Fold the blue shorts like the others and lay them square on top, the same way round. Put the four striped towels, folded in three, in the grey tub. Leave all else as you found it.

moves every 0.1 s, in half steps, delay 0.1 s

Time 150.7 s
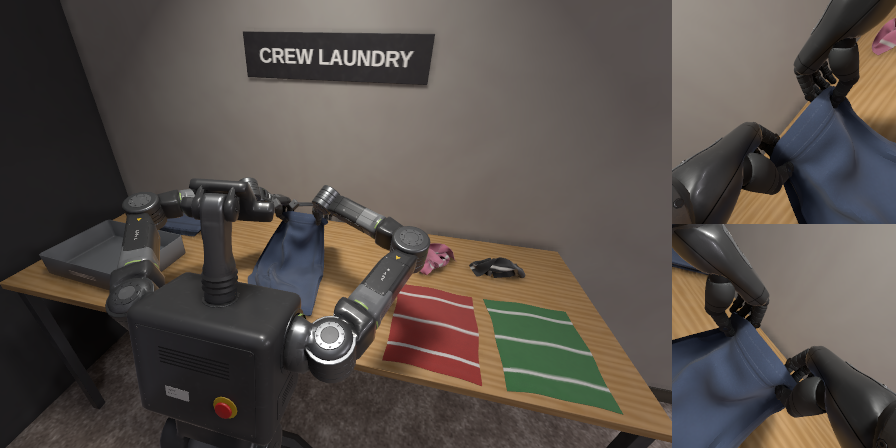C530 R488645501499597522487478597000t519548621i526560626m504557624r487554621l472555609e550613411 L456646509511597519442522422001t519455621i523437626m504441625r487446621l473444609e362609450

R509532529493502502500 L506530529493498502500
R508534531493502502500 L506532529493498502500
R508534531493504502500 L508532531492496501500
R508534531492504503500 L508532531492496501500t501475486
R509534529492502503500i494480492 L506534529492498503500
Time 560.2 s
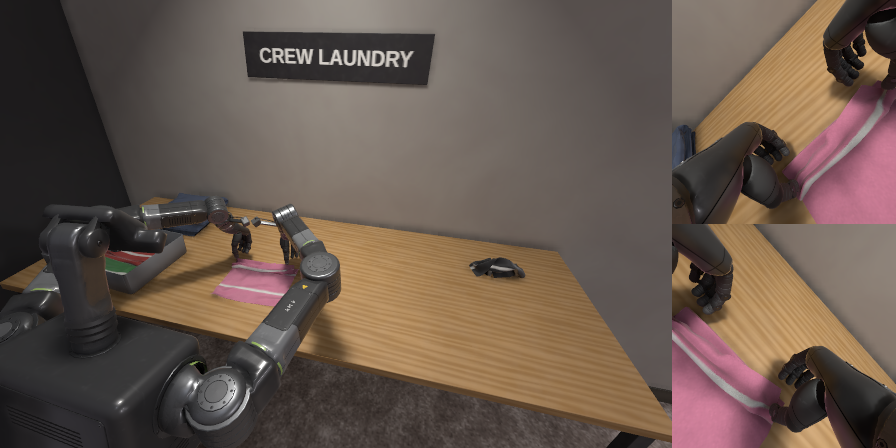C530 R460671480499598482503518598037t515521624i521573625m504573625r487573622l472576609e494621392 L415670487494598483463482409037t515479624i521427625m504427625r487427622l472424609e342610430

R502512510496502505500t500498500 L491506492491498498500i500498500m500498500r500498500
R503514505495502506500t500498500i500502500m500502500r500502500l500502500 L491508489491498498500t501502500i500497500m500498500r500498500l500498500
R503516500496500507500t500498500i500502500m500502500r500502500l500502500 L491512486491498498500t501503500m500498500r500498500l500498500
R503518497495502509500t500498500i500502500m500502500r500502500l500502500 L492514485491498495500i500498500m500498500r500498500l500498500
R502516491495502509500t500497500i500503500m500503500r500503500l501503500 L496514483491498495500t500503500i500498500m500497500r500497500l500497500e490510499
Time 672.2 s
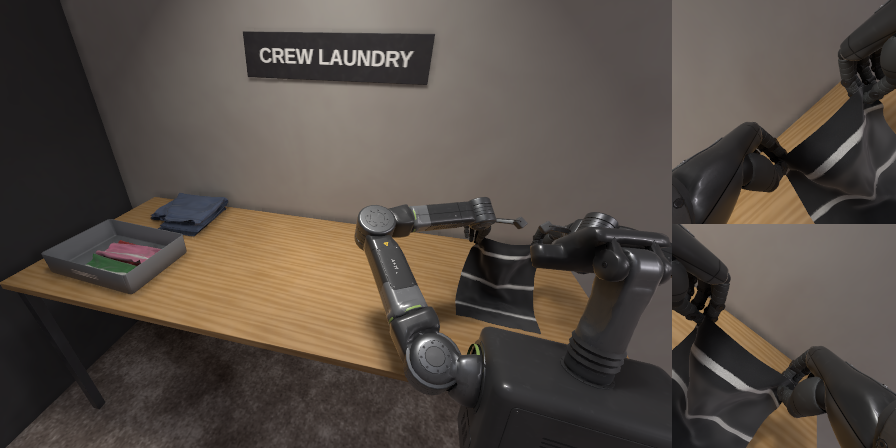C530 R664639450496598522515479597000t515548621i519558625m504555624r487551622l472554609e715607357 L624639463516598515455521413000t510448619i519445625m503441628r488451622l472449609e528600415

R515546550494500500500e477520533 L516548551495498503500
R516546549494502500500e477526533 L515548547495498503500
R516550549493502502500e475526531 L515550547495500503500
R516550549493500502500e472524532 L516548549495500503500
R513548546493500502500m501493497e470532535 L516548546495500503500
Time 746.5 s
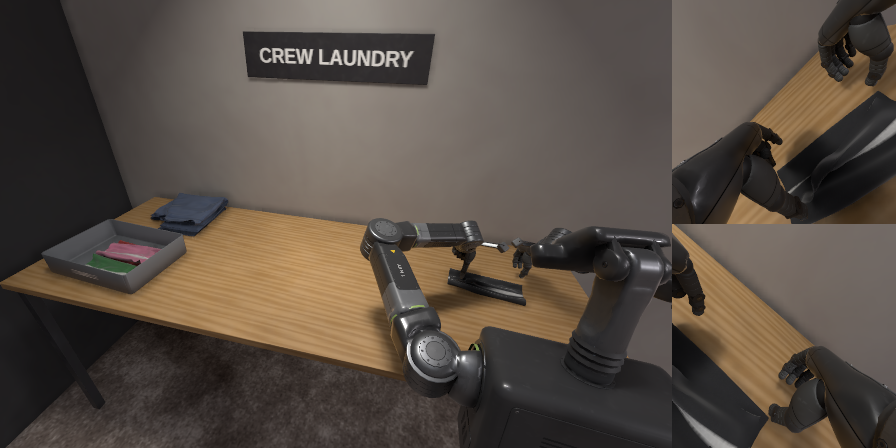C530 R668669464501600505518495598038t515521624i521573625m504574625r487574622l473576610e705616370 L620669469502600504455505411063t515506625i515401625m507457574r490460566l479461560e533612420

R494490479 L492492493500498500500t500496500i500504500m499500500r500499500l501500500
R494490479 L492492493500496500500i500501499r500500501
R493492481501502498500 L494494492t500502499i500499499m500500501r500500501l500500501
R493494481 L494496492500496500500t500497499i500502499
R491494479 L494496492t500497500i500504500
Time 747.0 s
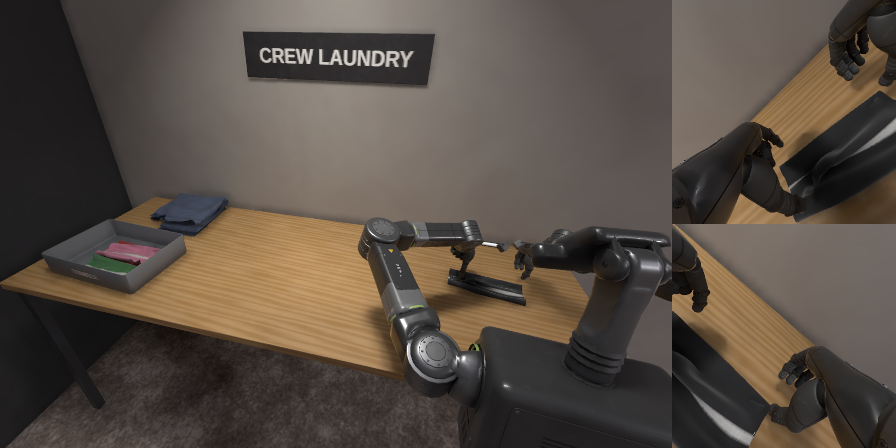C530 R666667459501600506519494598038t515521624i521573625m504574625r487574622l473576610e707615367 L618668468502600504457505410054t515501625i515407626m506457574r490460566l479461560e531611419

R490494478 L492496491t500495500i500504500
R490494478502502501500 L494494489502498501500t500496500i500505500
R490496478 L494494489t500494500
R491496476501502498500 L492496491500498500500t500491500i500504500
R490496478501502498500 L491498489t500495500i500505500
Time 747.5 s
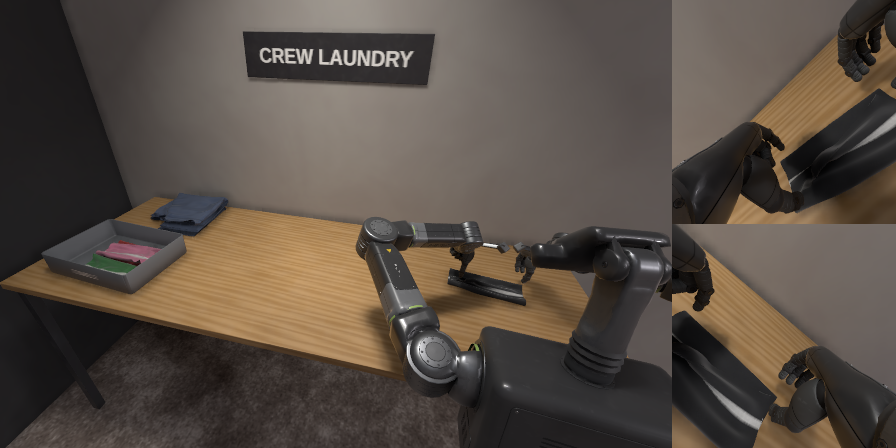C530 R664666454501600507520493598038t515521624i521573625m504574625r487574622l473576610e709614365 L617667466502600505459505409043t515493625i515414625m506457574r490460566l478461560e529610419

R490496478 L492496488500498500500t500492500i500505500
R488496477503502500500 L494496489t500496500i500505500
R490496478 L494496489t500498500i500505500e497492497
R492498482500502500500e500490497 L495498490t500498500i500505500
R493498486500502500500e497492500 L497498492t500497500i500505500
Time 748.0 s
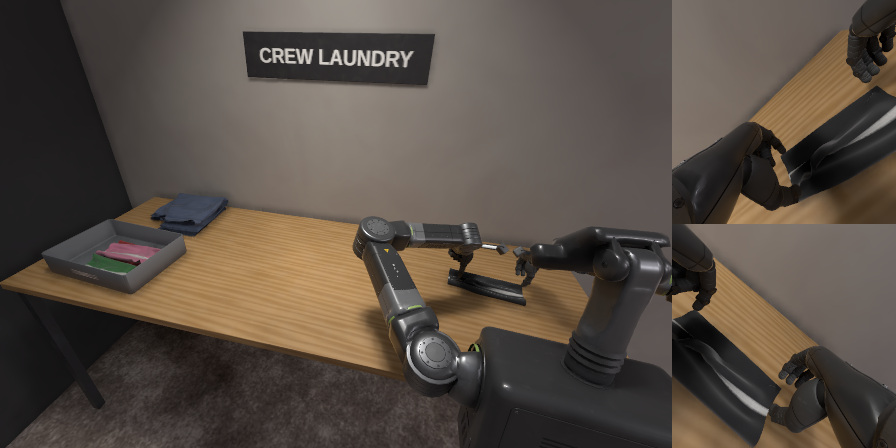C530 R661666449502600509522491597038t515521624i521573625m504574625r487574622l473576610e711613364 L615667463502600505460505409032t515486625i515421625m506457574r490460566l478461560e527610418

R494498489 L498498493
hold
Lt501491499i501509499m500500498r500500498l501500499
Lt500498500i500502500m499500500r500500499l501500500
Li500499500m500500501r500500501
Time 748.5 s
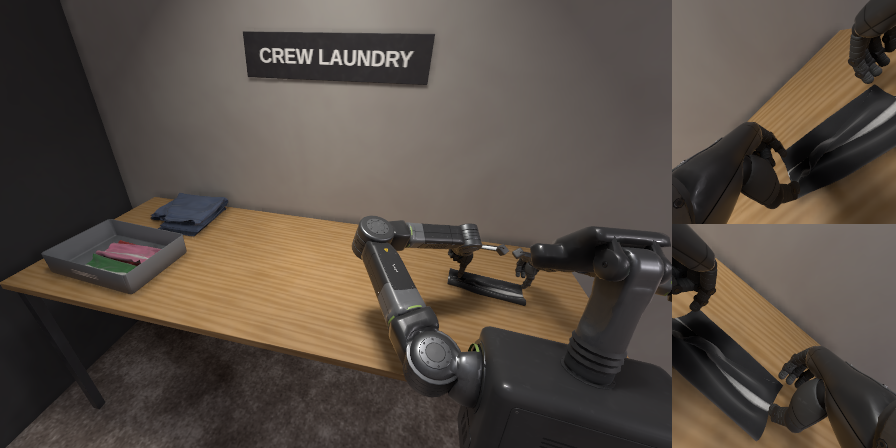C530 R660666447502600509523491597038t515521624i521573625m504574625r487574622l473576610e711612363 L614667462502600505460505409021t515479624i516429625m506457573r490460565l479461559e527609418

Lm500500501r500500501
L498498496501498498500
L498500493504498498500
L496504489507500498500
L493506486508500497500
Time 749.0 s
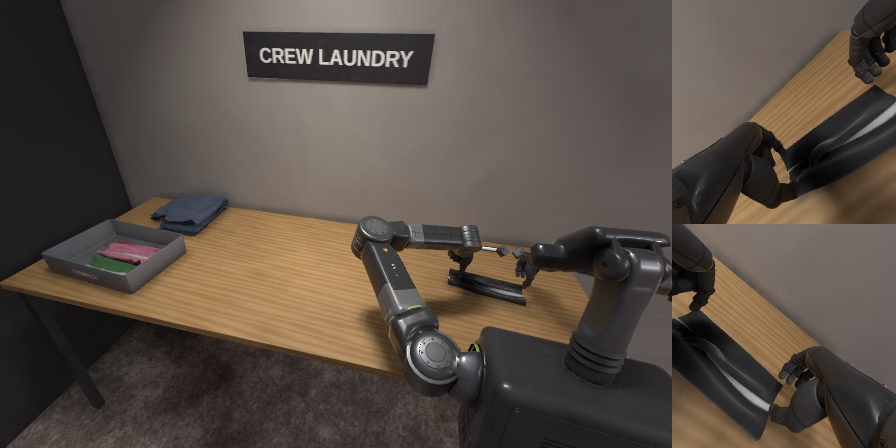C530 R660666447502600508523491597038t515521624i521573625m504574625r487574622l473576610e711612363 L614667462503600507461507408025t515481625i516426625m506457574r490460566l479461560e526609418

L493510483512500495500
L493514483514500493500
L496516486517500493500
L498518490518500492500
L500520494518500492500
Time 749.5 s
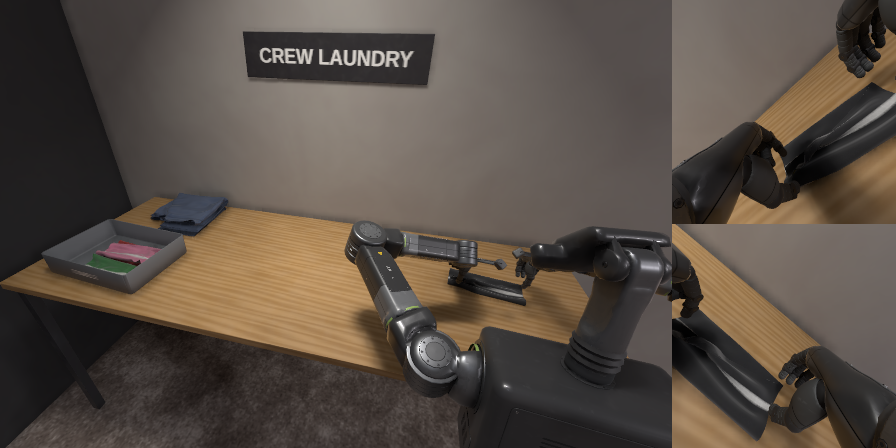C530 R660666447502600508523491597038t515521624i521573625m504574625r487574622l473576610e711612363 L613671459508598519461520410025t515481625i516426625m506457574r490460566l479461560e522612417

L501520498517500493500
L505514504512500495500
L505506512
L507502519
L509498524e517496504
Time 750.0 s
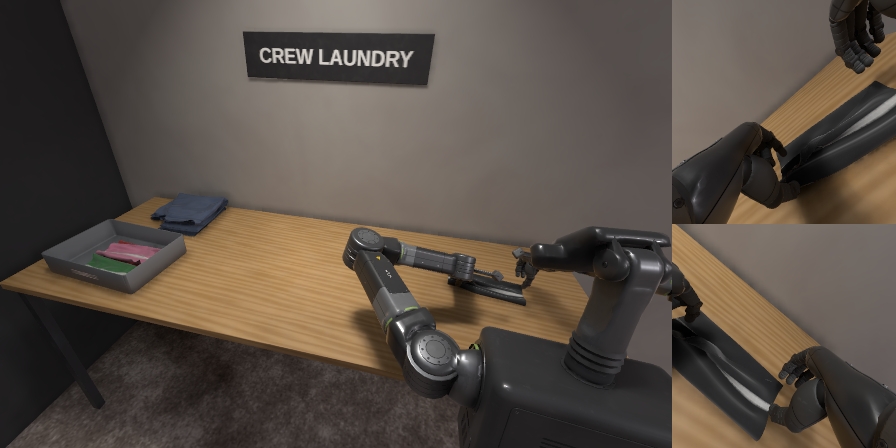C530 R660666447502600508523491597038t515521624i521573625m504574625r487574622l473576610e711612363 L614675461512595528463531413025t515481625i516426625m506457574r490460566l479461560e521618418

L510498525
L510496525
L509498524
L510496525
L510496525
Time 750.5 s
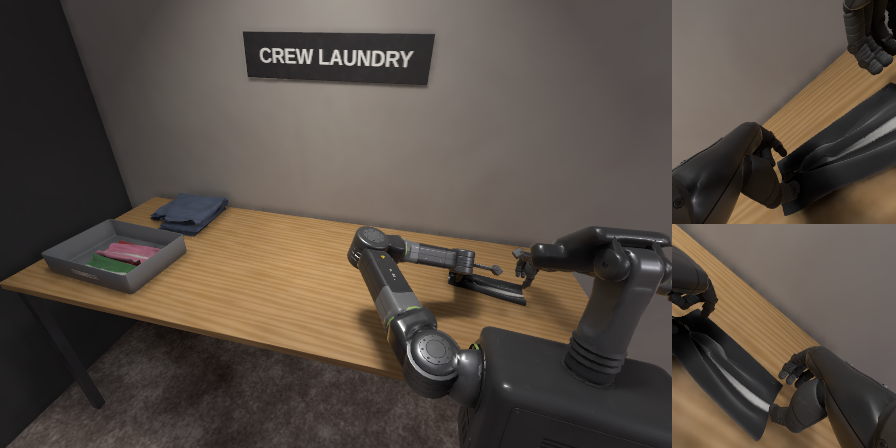C530 R660666447502600508523491597038t515521624i521573625m504574625r487574622l473576610e710612363 L617675468512595528462531413025t515481625i516426625m506457574r490460566l479461560e525618419

L509496524
L509498524500500500500
L510498522
L510498525499500502500e520496504
L510498525496500502500e523492504
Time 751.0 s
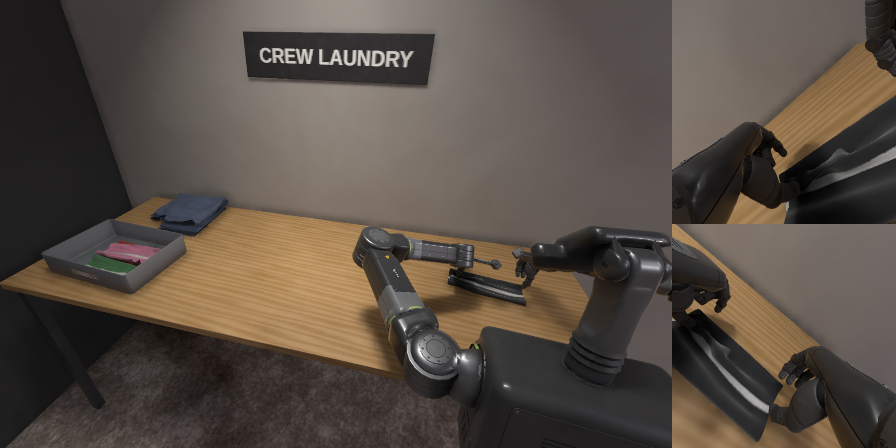C530 R660666447502600508523491597038t515521624i521573625m504574625r487574622l473576610e710612363 L619675475512595528462530412025t515481625i516426625m506457574r490460566l479461560e528618420

L510496525495500503500
L510496525493500502500
L510496522493500502500
L507494519495500503500
L507488517493500505500
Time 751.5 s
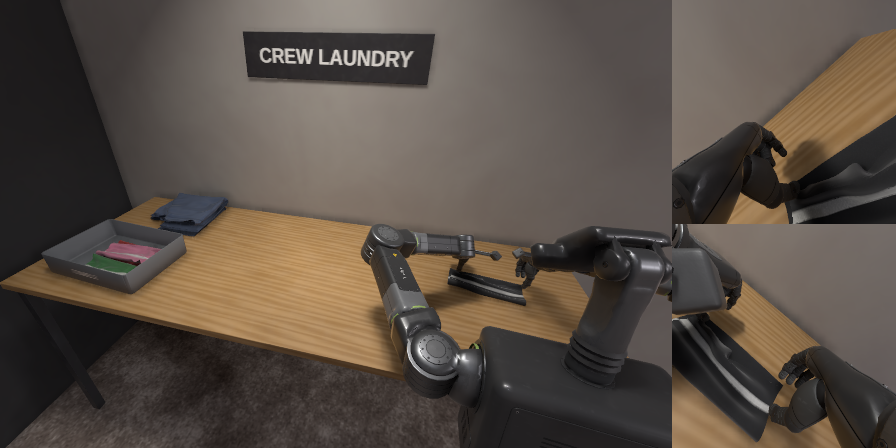C530 R660666447502600508523491597038t515521624i521573625m504574625r487574622l473576610e710612363 L622675481510597522462524411025t515481625i516426625m506457574r490460566l479461560e534617421

L507480517492500503500
L507476514492500503500
L504476511492500503500
L503480508493500502500e517486499
L503484505496500502500
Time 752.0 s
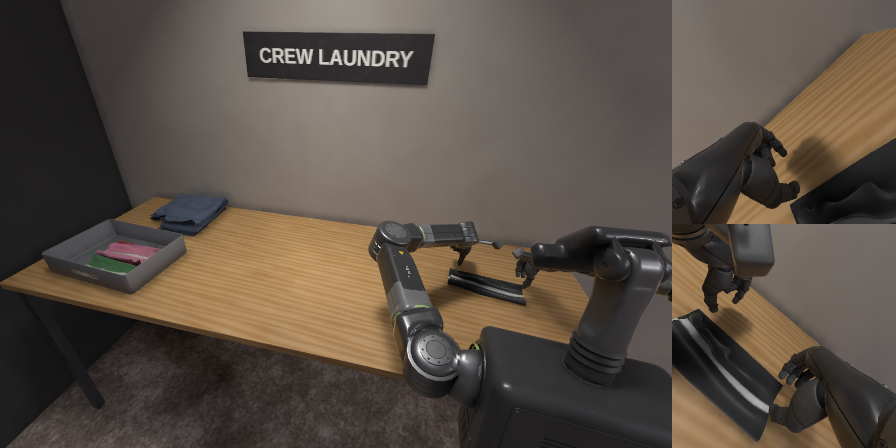C530 R660666447502600508523491597038t515521624i521573625m504574625r487574622l473576610e711612363 L623671485506599515461516409025t515481625i516426625m506457574r490460566l479461560e539614421

L502488501496500502500
hold
L500496497500500500500
hold
hold
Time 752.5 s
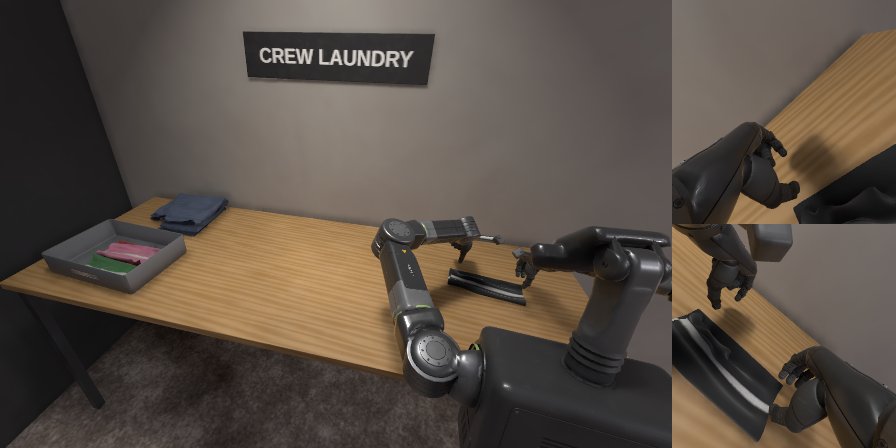C530 R660666447502600508523491597038t515521624i521573625m504574625r487574622l473576610e711612363 L624669486506599512461514409025t515481625i516426625m506457574r490460566l479461560e541612421

hold
Lt500503500i500495501m500500504r500500501
Lt500513501i501485502m499498519r500502511l500501504
Lt500523500i502479501m498478542r498488541l500500525
Lt500527498i505475498m498445545r497461553l497477545
Li503484497m499447529r497435540l491443540
Lt500510498i503490498m500464508r499452517l492437516
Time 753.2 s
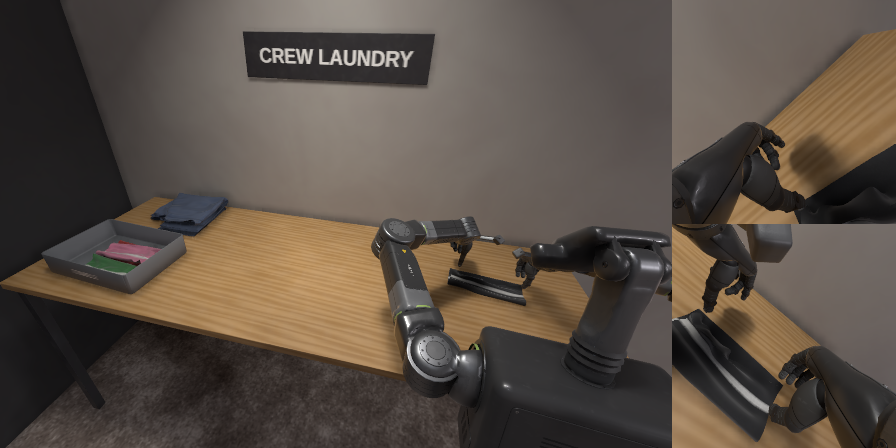C530 R660666447502600508523491597038t515521624i521573625m504574625r487574622l473576610e711612363 L624669486506599513461514409068t515502625i518404627m504435617r488450607l479460587e541612421

Lm500482500r501474501l496459497
Lr500488498l500484494
Lt500499500i501500500m500496500r500493498
L498496499
R497498497500502500500 L498494499t500498501i500501501m500502500r500501499l500501500
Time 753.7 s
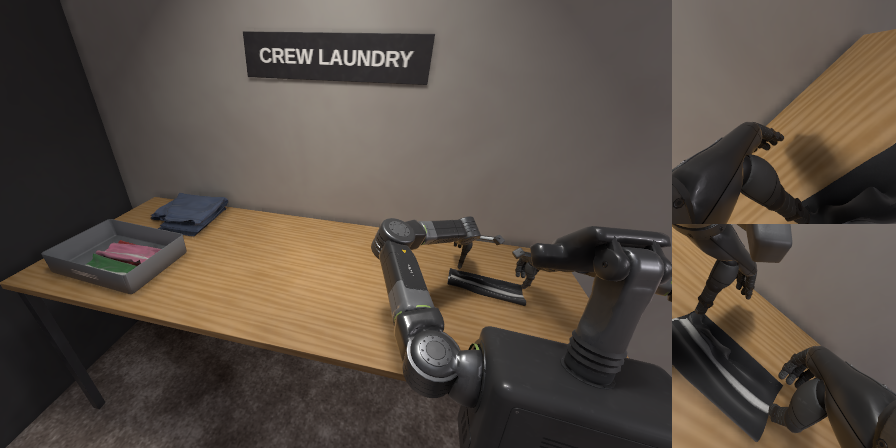C530 R660666447502600508523491597038t515521624i521573625m504574625r487574622l473576610e711612363 L624669486506599513461514409096t515512623i521396625m504394626r487395622l472397603e541612421

L498490496
R494498498501502498500t500499500 L498488496500502500500t500496501i500502501m500502500r500502500l500501501
R494498495501502498500 L498488493t500495502i500502501m500499500r500503500
R494498495i500501500m500501500 L497486492500502500500t500490502i500505501m500501500r500505500l500501500
R494498495502504501500 L495488488t500497500i500504500m500504500
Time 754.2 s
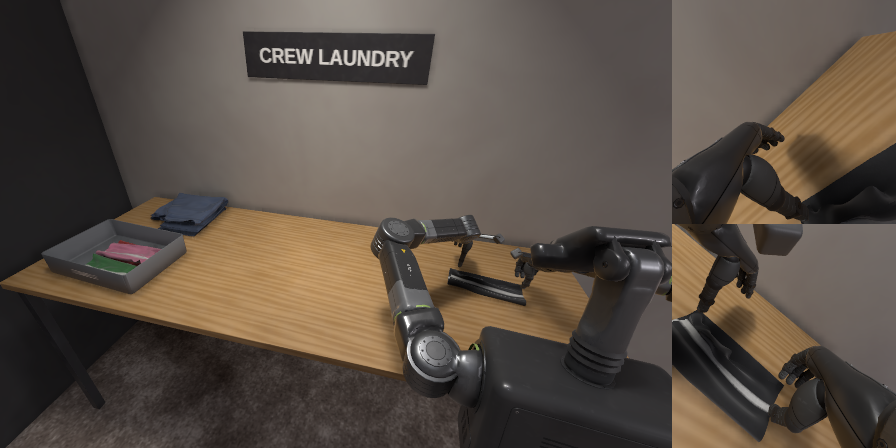C530 R659666447503600509524491597039t515520624i521573625m504574625r487574622l473576610e710611364 L623668485506599512460514409096t515507624i521398625m504396626r487397621l472400605e540612421

R494498495t500499500r500501500l500501500 L495488485500502500500t500498500i500501500m500507500r500505500l500501500
R492500493501502498500 L495490482499504502500t500501499i500497498m500504500r500504500l500501501
R494500495501502498500 L495492482t500497500i500498498m500504500r500506500l500504502
R494502495 L493494481t500495499i500502498m500504500r500504500
R495502493500502500500t500499500i500501500m500501500 L493494481500502500500t500498499i500504498m500504500r500505500l500502501
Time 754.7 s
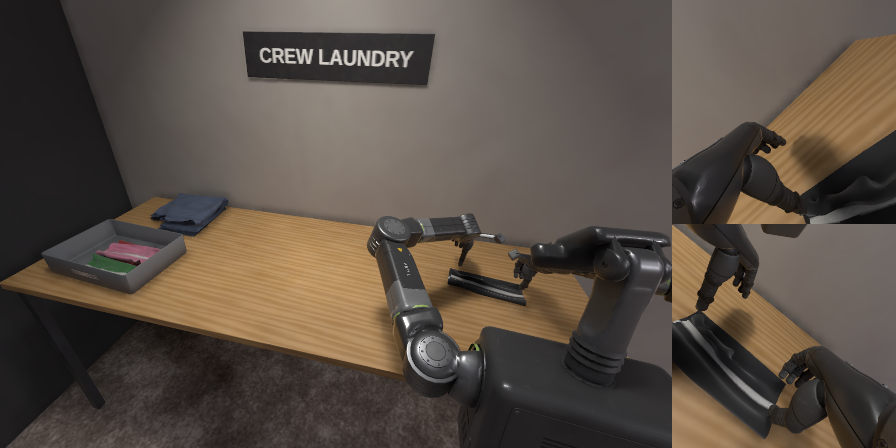C530 R658666446503599510526490596040t515519624i521574625m504574625r487575622l473577610e709611365 L622665482505599512458513410084t515502625i521404627m504402626r488405621l472403606e537610420

R494502492500502500500 L494494479500504500500t500498499i500501499m500505500l500503502
R497500492r500501500l500501500 L493496478500504500500t500496500i500504500m500505500r500505500l500506502
R497500492 L493496478499504502500i500505500m500505500l500503501
R498500493 L491496476497504500500t500495500m500505500r500505500l500505501
R497502492 L491498474497504500500t500496500i500505500m500505500r500504500l499501500
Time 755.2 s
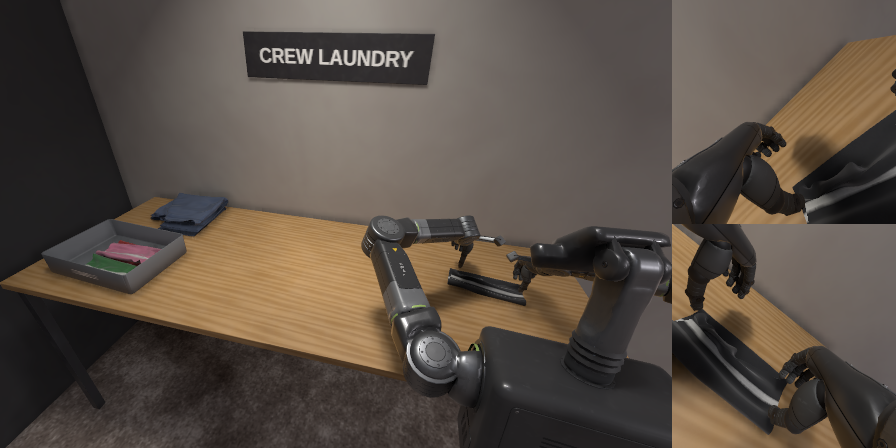C530 R657667445503599510527490596042t515519624i521575625m504575625r487576622l472577610e709612365 L620665477505599511455513412071t515496625i521411625m504409626r488412621l473412610e533610419

R498502490 L488500468499504502500t500496500i500505500m500505500r500505500l499501499e481494494
R498502490 L486500461500506500500t500496500i500505500m500505500r500504500l499498499e477494493
R498502490 L486502456500506500500t500496500i500505500m500505500r500505500l499500498e473496492
R498504490 L484506457499506502500t500496500i500505500m500505500r500504500l499502498e473498492
R498506490 L486506458499506502500t500496500i500505500m500505500r500505500l500494498
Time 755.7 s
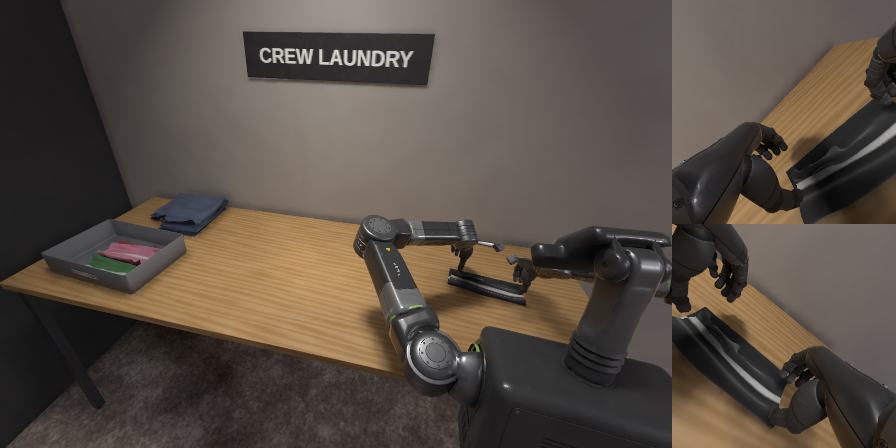C530 R656668443503599510527490596042t515519624i521575625m504575625r487576622l472578610e710612364 L617665468506599510451512413058t515490624i521418625m504417626r488419621l473417611e527608418

R498508487 L487508460497504500500t500496500i500505500m500505500r500504500l500491499
R498508487 L491512465497502500500t500496500m500504500
R499510489 L494520473t500496500
R498514490 L496526480i500502500
R498514493 L496524489t500492499i500505499m500503499
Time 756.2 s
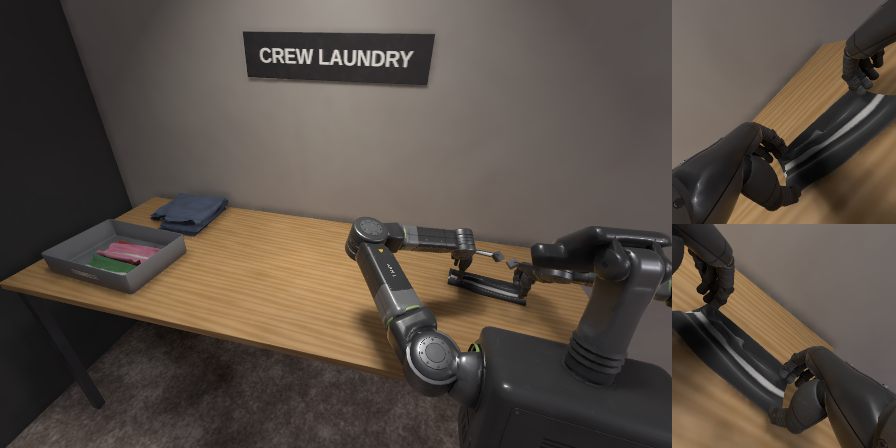C530 R656671440503599510527490596042t515519624i521575625m504575625r487576622l472578610e710613364 L614669459506599509449511415045t515484624i521424625m504424626r488424621l472409609e522609417

R498510493 L497520492t500499500i500501500m500501500l500505500
Li500498500l499509501
L500502497t500502500m500499500
Ll499504500
Ll501504500
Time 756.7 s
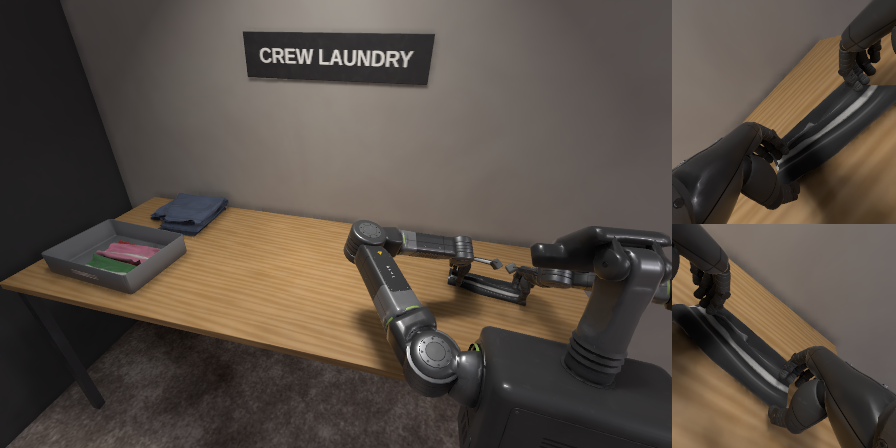C530 R655673439503599510527490596042t515519624i521575625m504575625r487576622l472578610e710614364 L614673458506599509449510415042t515482624i521425625m504425625r488424621l472418610e522612417

L500498497l501504500
R501500498 L500500497
R501502498 L500502497
R500506497 L498506499
R498510499 L498510499
R498516499 L501516498
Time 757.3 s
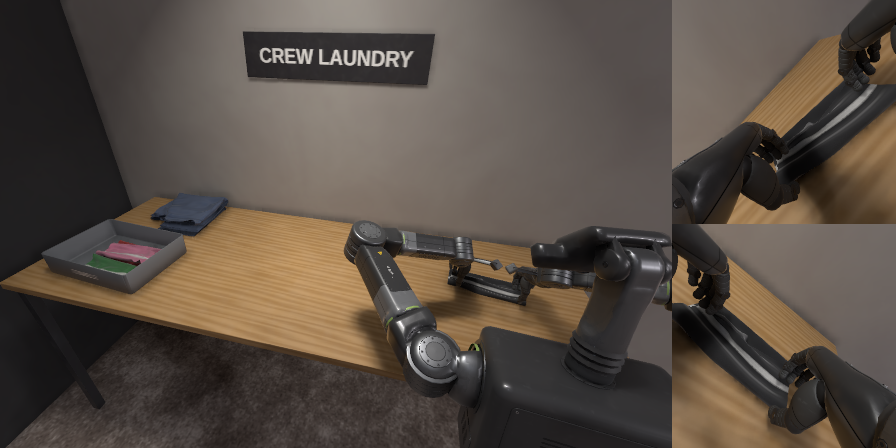C530 R655674439503599510528490596042t515519624i521575625m504575625r487576622l472578610e711615364 L614674458506599509449510415042t515482624i521424625m504425625r488424621l472422610e522612417

R500520497 L501520498e507506504
R500520497 L500520497
R500516497 L500514497
R500512500 L500512497
R500510500 L500508497
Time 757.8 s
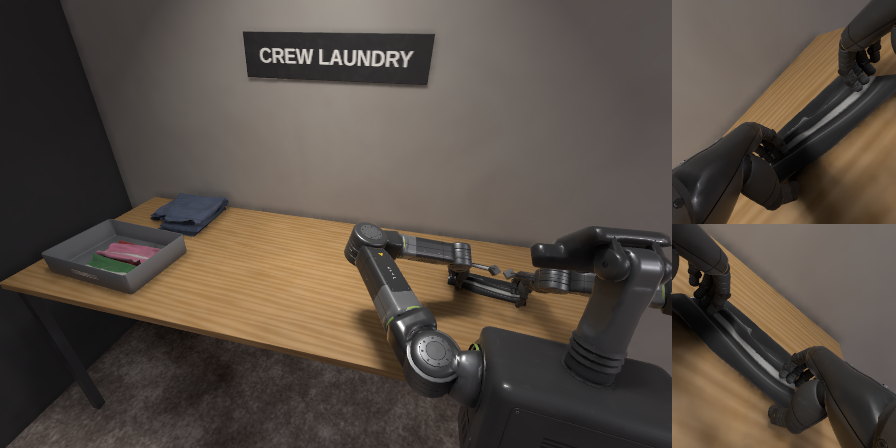C530 R655679439503599510528490596042t515519624i521575625m504575625r487576622l472578610e710617365 L614679458506599509449510415042t515482624i521424625m504425625r488424621l472422610e522614418

Rt500502500i500499500m500499500r500498500l500498500 L500506500r500503500l500502500
R502508501501502498500t501508499i500497499m500498499 L502506501t500494500i500503500m500501500
Rt501516497i500492499m500496499r500496500l500496500 L502506504503502500500t501485498i500508499m500504499r500505500l500505500
R503508505503500500500t503527493i500488497m500493498 L503506505t502473493i500513497m500507498
R503506505t502524494i499489498m500493499r500495500l500496500 L503506505504500498500t502474493i500513497m500508498r500504500l500505500
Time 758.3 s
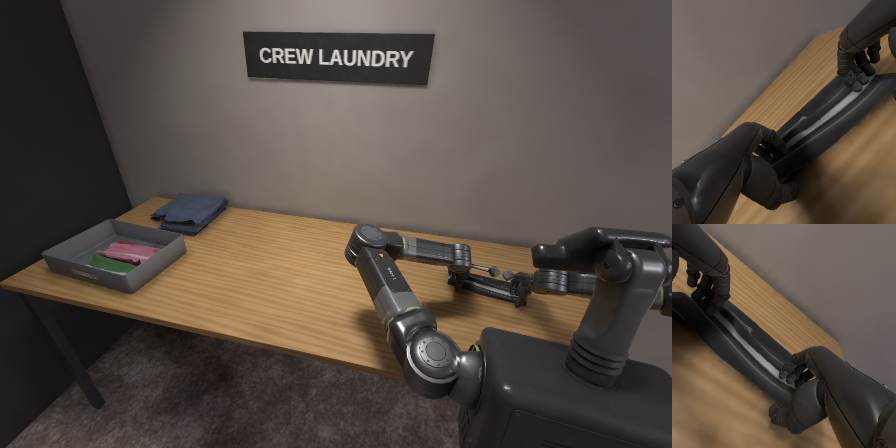C530 R655680440503599510528489595035t515523624i521572625m504573625r487574622l472575610e710618365 L614680458506599509448511415036t515478624i521428625m504426625r488427621l472425610e523615418

R502500504504500498500t502519494i499489498m500492499r500494500l500494500 L505502504t502481494i500511498m500508499r500505500l500505500
R500498500504500498500t501514495i500490498m500492499r500493500l500493500 L502496501504500498500t501487495i500510498m500508499r500506500l500506500
R500500500504500498500t501510497i500490498m500493499r500494500l500494499 L502496501504500498500t500491497i500510498m500507499r500506500l500506500
R502500501504500498500t501509497i500489497m500494499r500495500l500495499 L502498501503500497500t500491496i500510497m500506499r500505500l500505500
R502500501504500498500t500507498i500490498r500496500l500496500 L503500503503500497500t500492498m500504500r500505500l500504499
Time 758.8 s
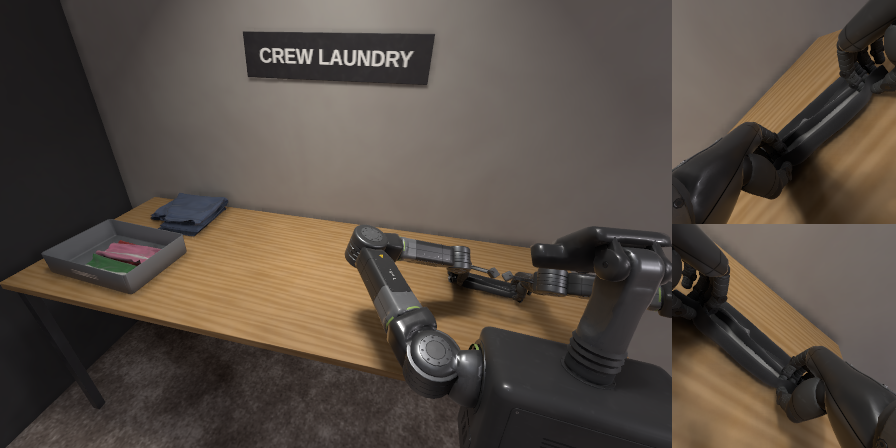C530 R656681441504599513528486595002t517546618i521562623m504563623r487566622l472568610e710619365 L615681459507599512448514416002t518454618i521438623m504437623r488434621l472433610e523616418

R502502501503500500500t501510496i500488497m500494499r500496500l500496500 L502500504504500498500t500490496i499511497m500504500r500504500l500504499
R502502501503500500500t500509497r500497500 L502500504504500498500r500503500
R503502503504500498500t501514493i499486495m501493498r500497500l500497500 L503500503504500498500t501486494i499514496m500506499r500503500l500503500
R502502504504500498500i499486495 L502500504504500498500
R502502504504500498500t501518491i499484494m501492497r500498500l500498500 L502500504504500498500t501482492i500516495m500507498r500502500l501502500
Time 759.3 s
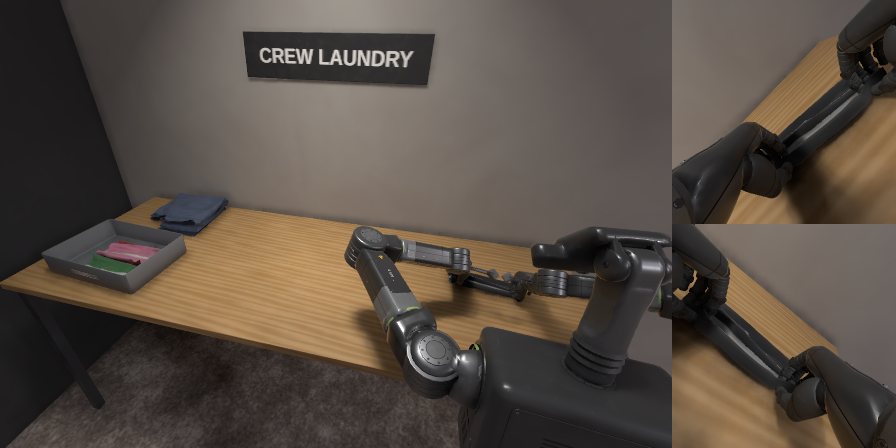C530 R656680443505598517527482594001t517545620i521561625m504561624r487559622l472561609e710619365 L616681460509598515448518416000t518454619i520440624m504441624r488441621l472439609e523617418

R502502504504500498500i499483494m500492497 L502502504503498497500t501481491i500517494r500502500l501502500
R502504501504500498500t501519491 L502502501503498497500t501480490i499518493m501508497r500503500l500502500
R500504500504500498500i499482493m500491497r500499500l500499500 L500502500504500498500t501479489i499519493m501508497l500503500
Rr500498500 L500502500504500498500r500502500
Rt502520490i500481493l500498500
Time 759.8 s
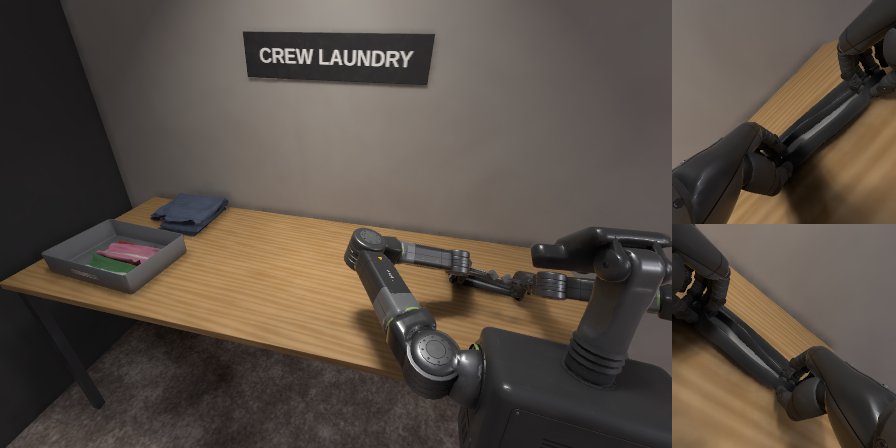C530 R656680444506598521527478594000t517546620i520562625m504561625r487557622l472559609e710620366 L616680461511598518449522417000t518454620i521439625m504442624r488445621l472443609e522618418

Rm500490496 Li497520492m500508496r500501500l500501500
Lt500478489m500508497r500501500
Ri498480492r500499500
Rt501521489m501490496l501499500 Lm501508497r500501500l500501500
Lt502478488i500522491m501509496r500501500
hold
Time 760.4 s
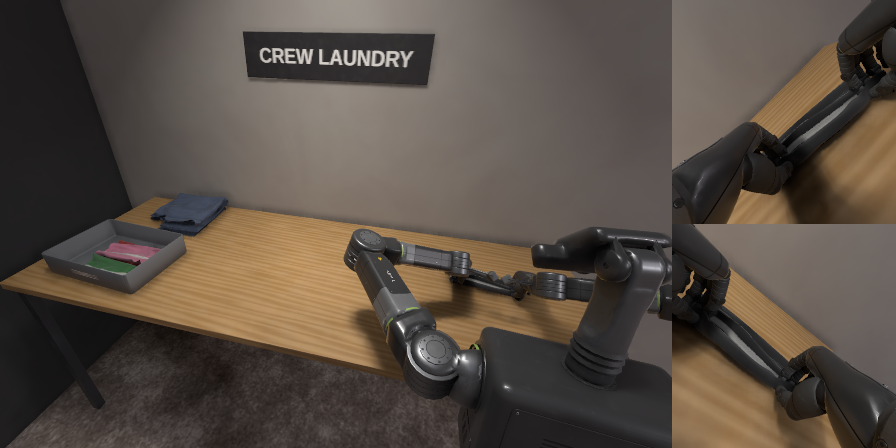C530 R656680444506597522527478594000t517546620i521562625m503560625r487555622l472557609e710620366 L616680462512597519449523417000t518453621i519439626m504443624r488447621l472445609e522619418

hold
Li504522492
hold
R503500500 L498498499l500501500
R504494501 L502492501499502502500t498477487r500501500
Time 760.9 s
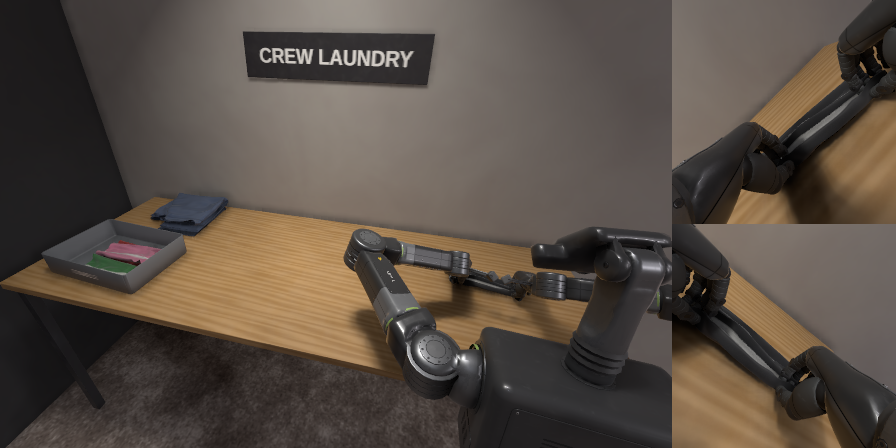C530 R656680444506597522527478594000t517546620i520562625m504560625r487555622l473556609e710620366 L616680462512597520449523417000t521454621i522440626m504445624r488448621l472445609e522619418

R506484502 L502482504
R506474505499500502500 L502472507497502500500m500506498
R505462507496500502500r500499500 L503460508497502500500e505470497
R506452508i500479492 L503452508496504502500
R506448508496498502500 L503450508496502505500t498476487i495522491m501504498r500501500l500501500
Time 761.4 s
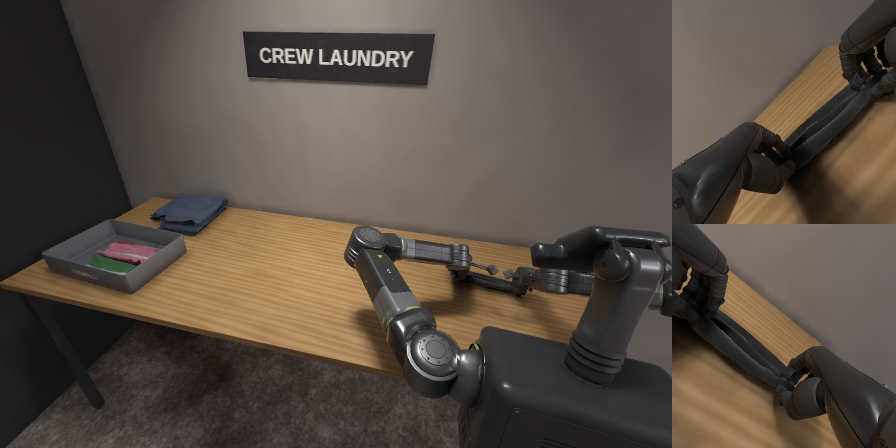C530 R657677445506598520527479594000t517546620i520562625m504559625r487555622l473556609e710617365 L617677463512598518448521417000t522454621i524440626m504449623r488448621l472446609e522615418

R506448508493498502500m501490496 L504448511495500503500
R503448508493500502500 L505448510495500503500i498523491
R503446508494500500500t501522489l500499500 L505446507495502503500
R502448504496500502500 L503448503496500505500
R502448501496500502500i497479492r500499500 L503448500497500503500m500503499e510472495
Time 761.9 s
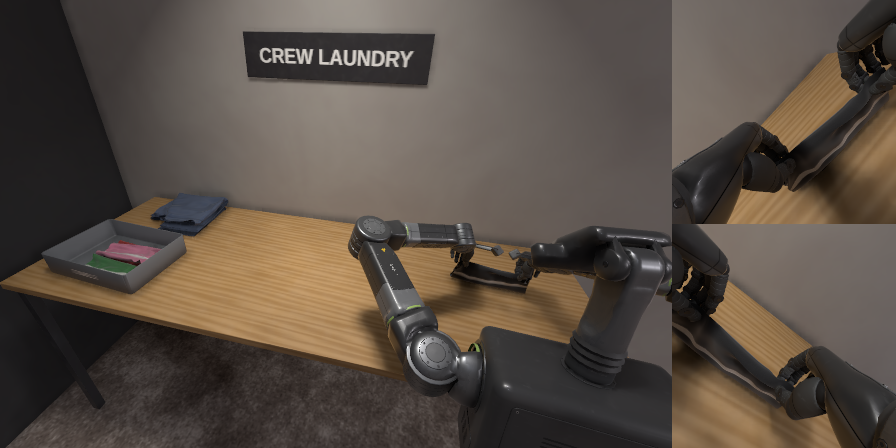C530 R659663448504599515527485595000t519546620i523561626m505559625r487554622l473556609e709611364 L618663466509599513446515417000t525452620i523439627m504451622r488449621l472447609e524608417

R501450498t501522488m500489495e494470495 L503448497499500502500i495524490r500501500l500501500e508472497
R501450496497498500500l500499500e495472493 L500450494499498502500e507476492
R500448494t501523488i498478491m500489495 L498450490497496500500m500502499e507474492
R502452491497496500500r500499500 L499452486497496500500e505480494
R501450490497494500500 L499450483499496502500e504480493
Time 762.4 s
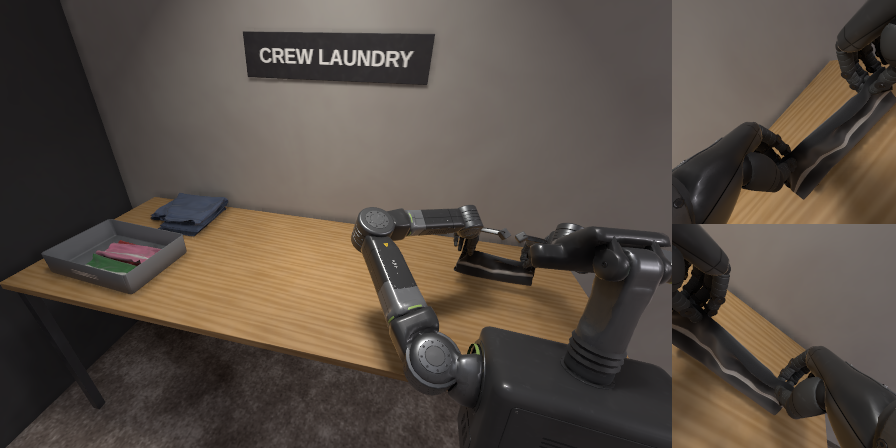C530 R659650448503599512526488596000t518546621i521562626m504559625r487553622l473555609e708604362 L618650465507599510447512416000t526452620i525439627m504453622r488450621l472448609e526601415

R501452487497494500500 L499450480499496502500t494477487e504480493
R499450486500494500500 L496450478499494502500e505476491
R499448483500492500500 L494450473499494502500e501472487
R497456482499492502500 L495456472499494502500
R500462484500492500500 L495462475500494500500
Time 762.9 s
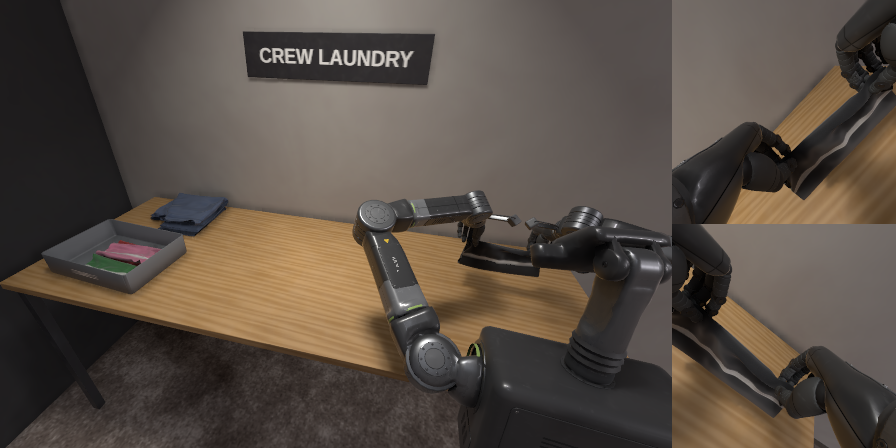C530 R659638445503599511520489597000t518546621i520562626m504559625r487552622l473554609e709599359 L617638460505599509451511414000t526452620i525439627m504453622r488450621l472448609e526594412

R501472487500494500500 L497470479500494500500
R498478487500496500500 L496478483
R497484492500498500500 L498486487499498502500
hold
hold
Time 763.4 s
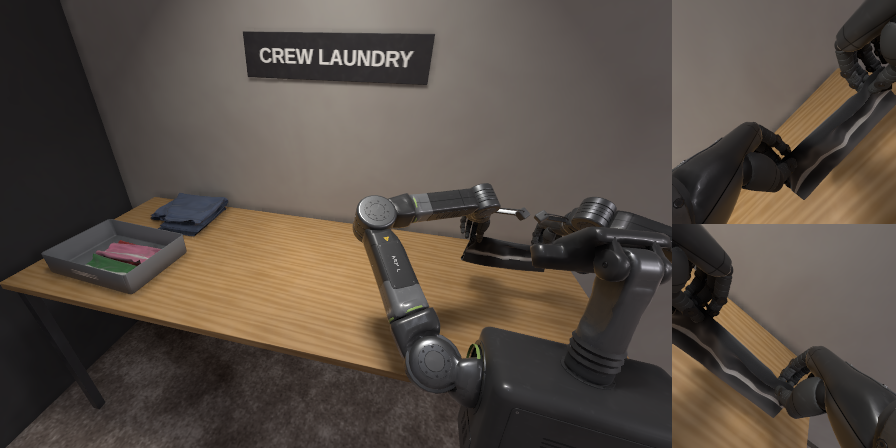C530 R659631442502599511516489598000t518546621i520562626m504559625r487552622l473554609e710596357 L616631456505599509455510412000t526452620i525439627m504453622r488450621l472448609e525591410

hold
hold
R500498497
hold
hold
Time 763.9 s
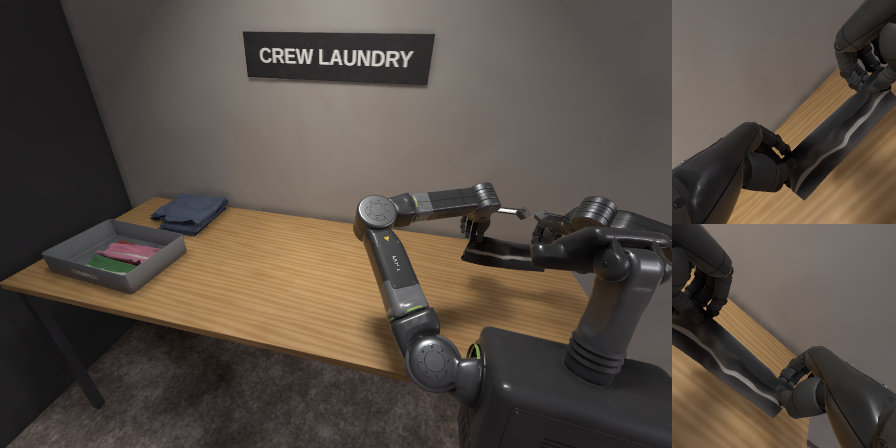C530 R659631442502599510516489598000t518546621i520562626m504559625r487552622l473554609e710596357 L616631456504600509455510411000t526452620i525439627m504453622r488450621l472448609e525590410

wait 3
B500501500
B499504500
B498508500
L497496497501500498500 B497512500
B497516500
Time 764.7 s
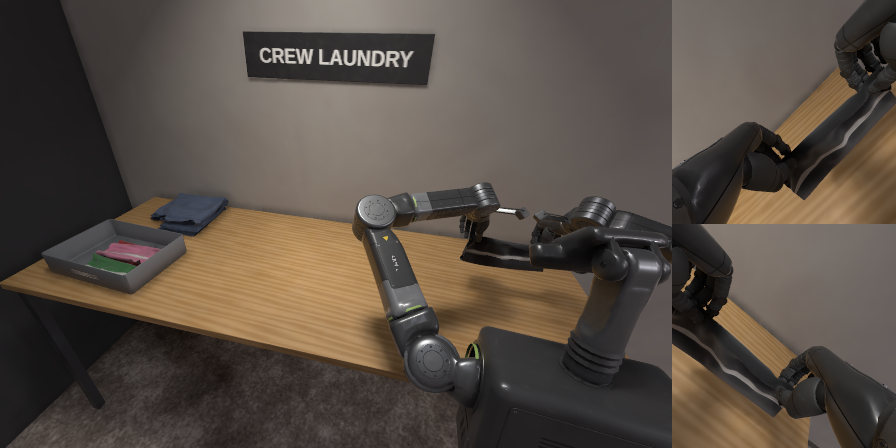C530 R657631442501599510516489598000t518546621i520562626m504559625r487552622l473554609e708596357 L615631456504600509455510411000t526452620i525439627m504453622r488450621l472448609e524590410

B496519500
B496523500
B495526500
B494530500
B493533500
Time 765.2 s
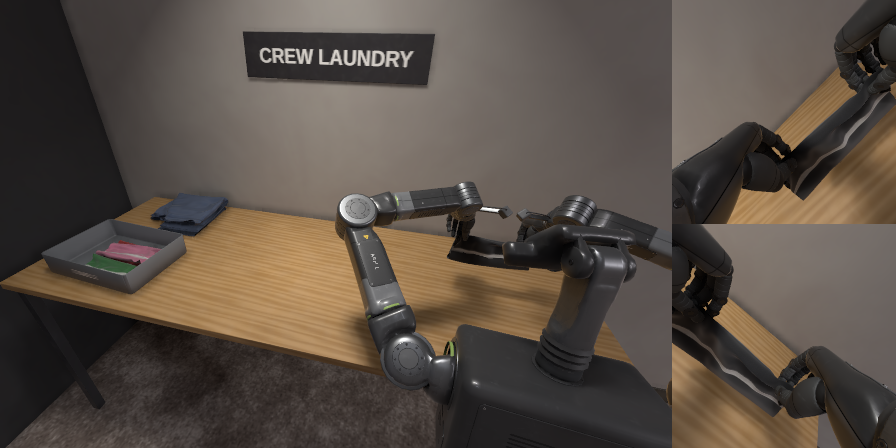C530 R646631443502599510516489598000t518546621i520562626m504559625r487552622l473554609e697596358 L603631457505599509455511411000t526452620i525439627m504453622r488450621l472448609e512590411

B492536500
B492539501
B492543501
B491545500
B490548500
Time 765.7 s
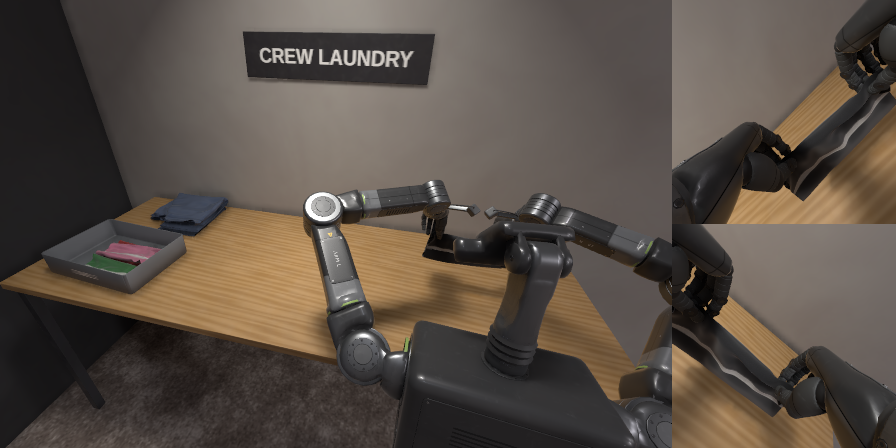C530 R625631446502599511516489598000t518546621i520562626m504559625r487552622l473554609e676596361 L582631459505599510455511411000t526452620i525439627m504453622r488450621l472448609e491590414

B490550500
B489554500
B488556500
B488559500
B488560501
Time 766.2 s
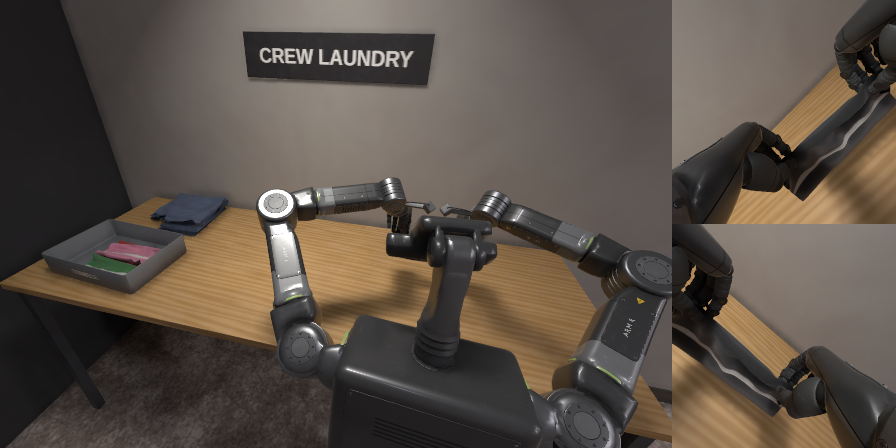C530 R596631449502599510516489598000t518546621i520562626m504559625r487552622l473554609e647596364 L554631463505599509455510411000t526452620i525439627m504453622r488450621l472448609e463590417

B487562501
B487564500
B487566500
B486566500
B486568500
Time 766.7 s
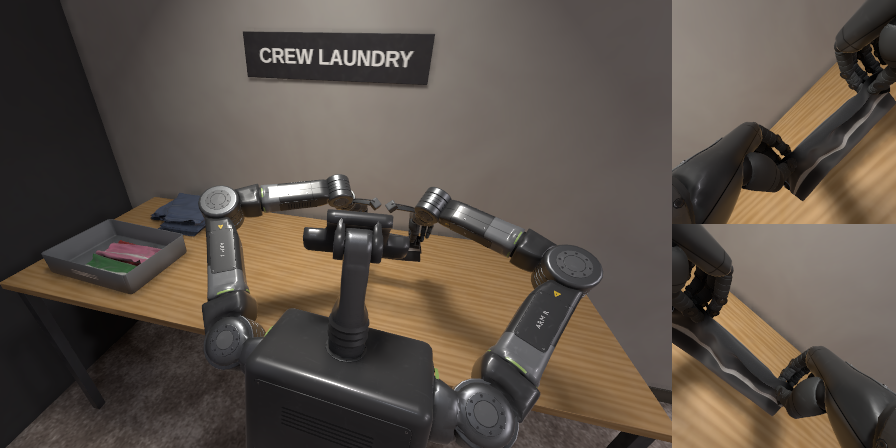C530 R560631453502599510515489598000t518546621i520562626m504559625r487552622l473554609e612596368 L518631466505599509455511411000t526452620i525439627m504453622r488450621l472448609e427590421

B486571500
B485571501
B485572501
B485572500
B485573500
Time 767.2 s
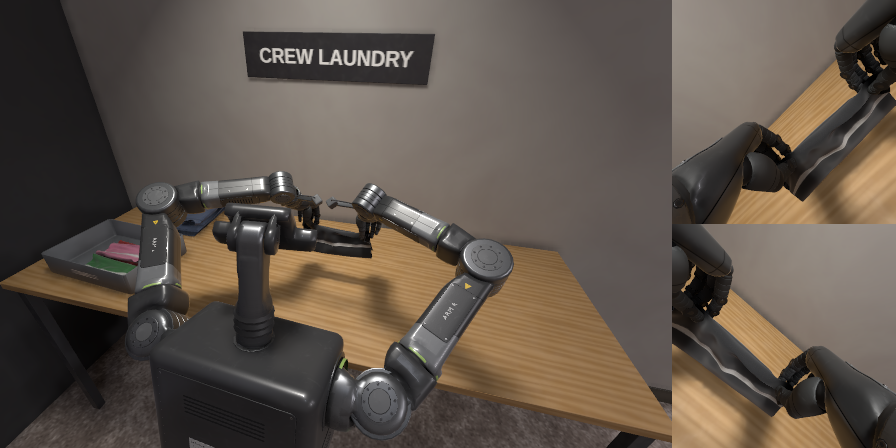C530 R521631457502599510515489598000t518546621i520562626m504559625r487552622l473554609e573596372 L478631471505599509455511411000t526452620i525439627m504453622r488450621l472448609e388590425

B485573500
B485573501
B485573501
B485573500
B485573500
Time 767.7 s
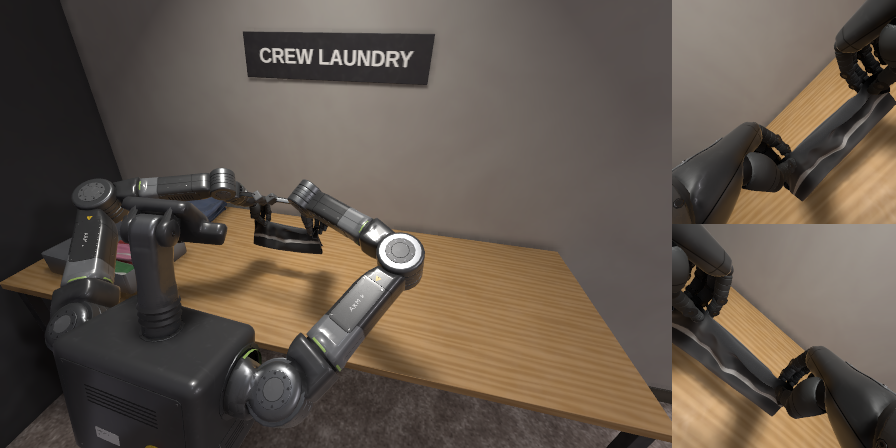C530 R480631462502599510515489598000t518546621i520562626m504559625r487552622l473554609e532596377 L437631475505599509455511411000t526452620i525439627m504453622r488450621l472448609e347590429

B486572500
B486571500
B486569500
B486569501
B486568501
